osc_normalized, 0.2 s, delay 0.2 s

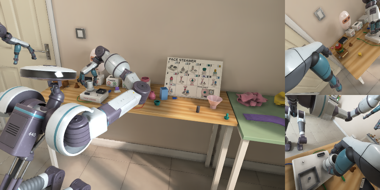R 647 169 102, 0 0 -100, -76 64 0, 40, tips 21 24 153, 34 84 155, 9 86 155. L 447 556 275, 0 0 -100, -100 0 0, 119, tips 21 14 152, 30 -130 154, 6 -130 154. Base. Camera -417 -834 722, 79 41 -44, 47 -88 3

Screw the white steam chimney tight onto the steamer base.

[0.003, -0.001, -0.004, -0.004, -0.011, -0.531, 0.62, -0.005, -0.007, 0.006, -0.005, -0.017, -0.008, 0.001, -0.008, -0.003, 0.000, 0.000, 0.000, 0.000, 0.000, 0.000, -1.00, 0.000, 0.000, 0.000, 0.000, 0.000, 0.000, 0.000, 0.000, 0.000, 0.000, 0.000, 0.000]
